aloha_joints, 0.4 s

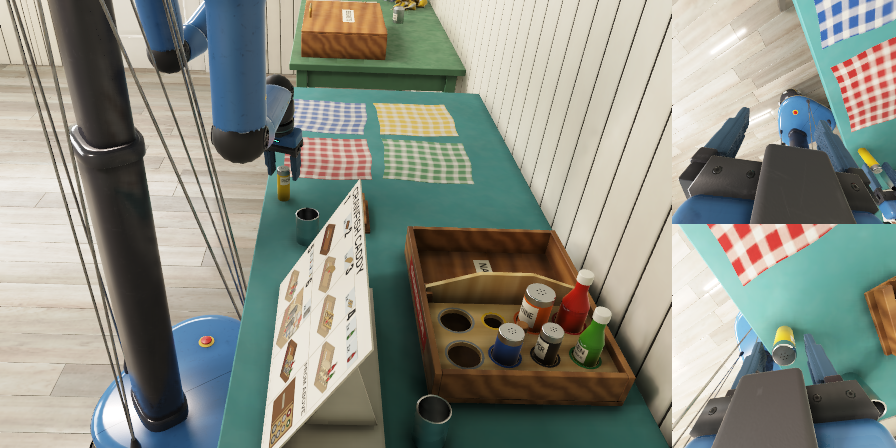R joints -48 -13 102 -2 -81 14, 287 6 80, 12 8 -99, 57 -82 0, 56. L joints 32 0 113 0 -113 -15, 369 400 207, 0 0 -100, 30 -95 0, 94. Torso joints 841. Base. Camera -358 -1095 799, 49 66 -57, 82 -57 4
[0.567, -0.002, 1.969, -0.001, -1.969, -0.266, 1.00, -0.846, -0.226, 1.781, -0.036, -1.417, 0.239, 0.59, 0.841, 0.000, 0.000, 0.000]

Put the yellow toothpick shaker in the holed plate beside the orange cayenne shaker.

[0.567, -0.002, 1.969, -0.001, -1.969, -0.266, 1.00, -0.840, -0.225, 1.779, -0.028, -1.415, 0.224, 0.17, 0.841, 0.000, 0.000, 0.000]
